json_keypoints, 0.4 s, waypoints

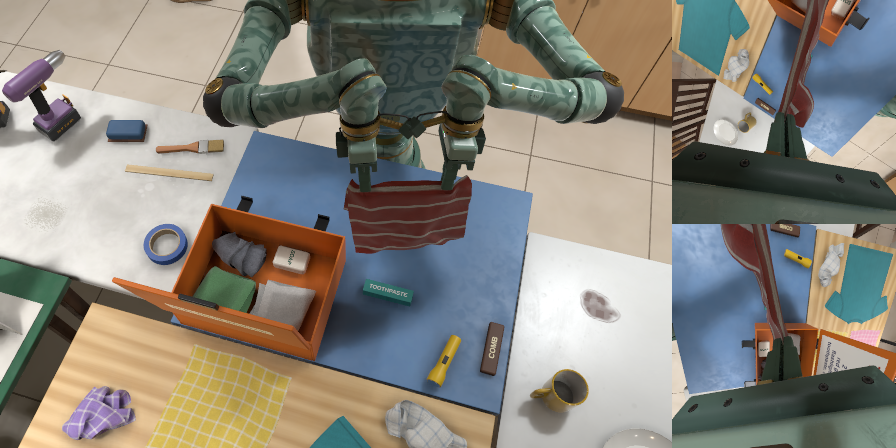R 479 -52 431, 27 9 -96, 96 6 28, 2. L 471 100 435, 29 -5 -96, -96 -5 -29, 2. Base. Camera 1073 -58 1368, -47 -4 -88, -5 100 -2
{"right": {"points": [445.9, -62.6, 546.1, 468.2, -52.9, 428.1, 489.4, -51.5, 434.3]}, "left": {"points": [436.1, 107.0, 549.3, 460.0, 99.9, 431.4, 481.2, 101.0, 437.7]}, "base": [0.0, 0.0, 0.000]}

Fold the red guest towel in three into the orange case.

{"right": {"points": [466.4, -99.0, 552.1, 489.2, -89.5, 434.2, 510.6, -88.1, 440.6]}, "left": {"points": [452.3, 70.3, 555.1, 477.1, 63.0, 437.5, 497.8, 64.2, 443.8]}, "base": [0.2, 0.0, 0.000]}
